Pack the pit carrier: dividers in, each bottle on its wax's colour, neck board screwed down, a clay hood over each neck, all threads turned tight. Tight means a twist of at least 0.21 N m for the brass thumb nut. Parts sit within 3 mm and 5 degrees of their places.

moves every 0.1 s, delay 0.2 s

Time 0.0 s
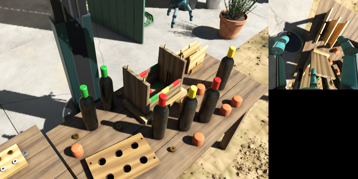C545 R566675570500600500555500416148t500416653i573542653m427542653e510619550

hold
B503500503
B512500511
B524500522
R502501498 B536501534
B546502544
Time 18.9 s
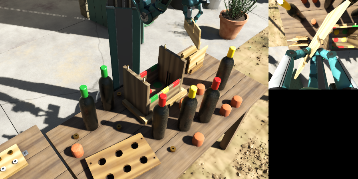C545 R573653522512599494401512491002t500485652i506503650m495503651e519653545

R465511473502516496500
R462510473502517497500
R461508472502517499500
R463506472502517502500
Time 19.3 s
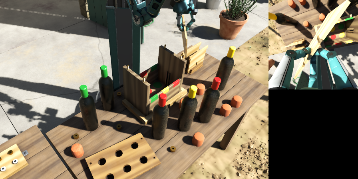C545 R560657510515599495402515514002t500485652i506503650m495503651e508658543

R464505472502517504500
R464504474502516506500
R464504476502516506500
R466506479503515506500
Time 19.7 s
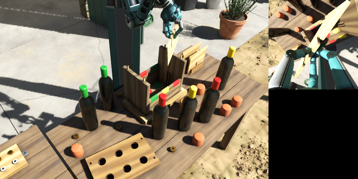C545 R544660498511599495408512539002t500485652i506503650m495503651e501659540

R470507483503514505500
R478509488502510504500
R487510493501506503500
R494506497
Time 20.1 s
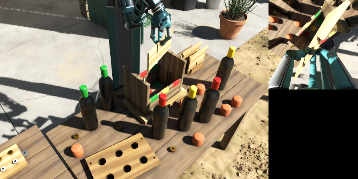C545 R530662490502600498418503557002t500485652i506503650m495503651e497658538

hold
hold
hold
R500508500
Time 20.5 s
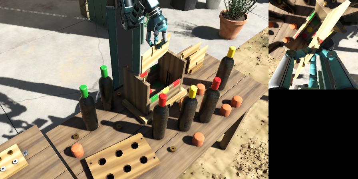C545 R527665489500600498420501560002t500485652i506503650m495503651e496659538

R500517500500500499500
R500526500501502499500
R500532500500504499500
R500540501500507500500
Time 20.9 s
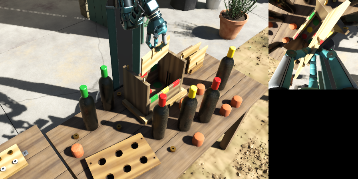C545 R527671489501600499421501561002t500485652i506503650m495503651e494661543

R500545501500509500500
R500546501499510500500
R501544500499510500500
R501537500499508499500
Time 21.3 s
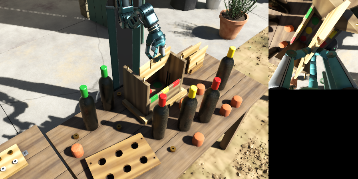C545 R527690489501600499428501570002t500485652i506503650m495503651e490665554

R500528500
R499520501500502500500
R500516500
R500514500
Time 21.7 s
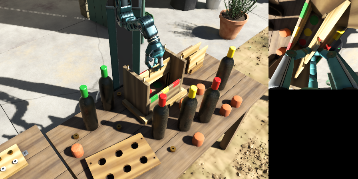C545 R527703489501600499434501575002t500485652i506503650m495503651e488667559

R500512500
R500506500
hold
hold
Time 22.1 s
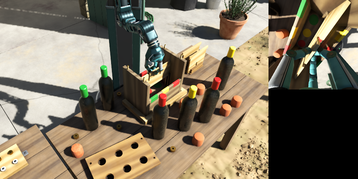C545 R528708489501600499434501575002t500485652i506503650m495503651e487667561

hold
R500508500
R500517500
R500526500
R500531500
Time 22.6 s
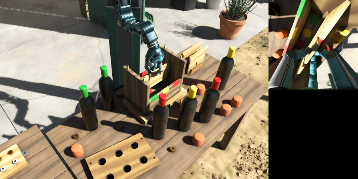C545 R528711489501600499434501575002t500485652i506503650m495503651e487667561

R500533501
R500531500
R500524500
R500517500
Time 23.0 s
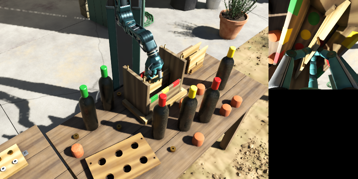C545 R528725489501600499434501575002t500485652i506503650m495503651e487667562

R500511500
R500508500
R500504500
hold
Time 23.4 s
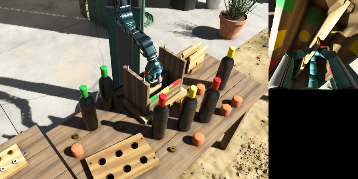C545 R528730489501600499434501575002t500485652i506503650m495503651e487667562

hold
R500491500
R500480500
R500471500
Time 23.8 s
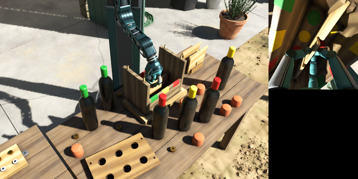C545 R528730489501600499434501575002t500485652i506503650m495503651e487667562

R500468500
R500466500
R500466500
R500466500
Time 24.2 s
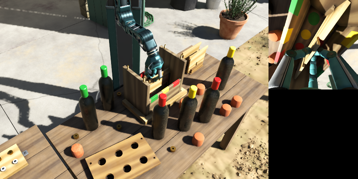C545 R528717489501600499434502575002t500485652i506503650m495503651e487667562

R500467500
R500467500500499500500
R500466500500498500500
R499466499500496500500
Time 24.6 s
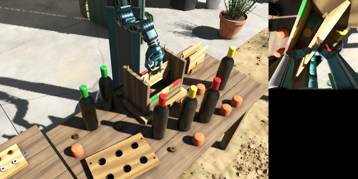C545 R528702489501600498434502575002t500485652i506503650m495503651e488667560

R499467499500494500500
R500467499501492500500
R500466500501492500500
R500466500500493500500
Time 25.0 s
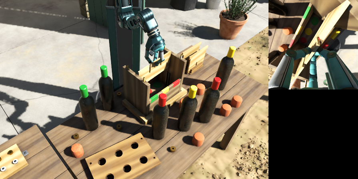C545 R527688489502600499428502569002t500485652i506503650m495503651e490665553

R499467500500493500500
R500466500500494500500
R500467500500495501500
R500472500
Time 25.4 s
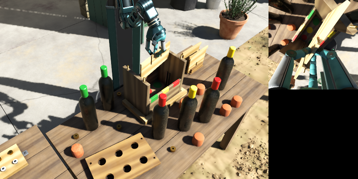C545 R527674489502600498421502562002t500485652i506503650m495503651e493662545

R500479500501499500500
R500488500
hold
hold
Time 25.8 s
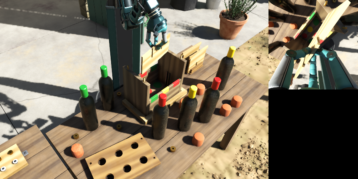C545 R527665489501600499420502560002t500485652i506503650m495503651e496659538

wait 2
R500500500500500499500
R500497501
R499496501501501499500
R500501500501501499500
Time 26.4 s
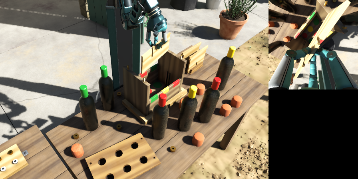C545 R527664489502600499420502560002t500485652i506503650m495503651e496659538

R500507500
R500506500
hold
hold
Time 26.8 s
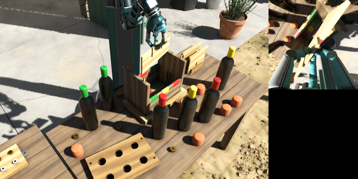C545 R527666489503600500420502560002t500485652i506503650m495503651e495659539

R500508500
R499517500499500500500
R499526501499502500500
R500533501500504500500
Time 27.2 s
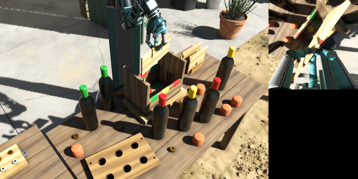C545 R527670489503600500420502560002t500485652i506503650m495503651e494661542

R501540501500507500500
R501545500500509500500
R500546500499510500500
R500544501499510500500
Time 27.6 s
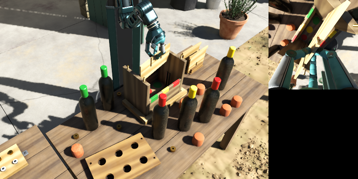C545 R527686489503600500426502568002t500485652i506503649m495503651e491665552

R500536501499508500500
R501527501
R501520500500502500500
R500516500
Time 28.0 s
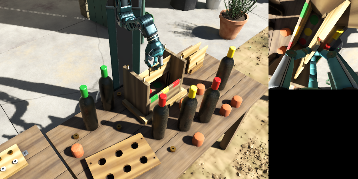C545 R527702490502600499434502575002t500485652i506503649m495503651e488667559

R500513500
R500511500
R500507500
hold
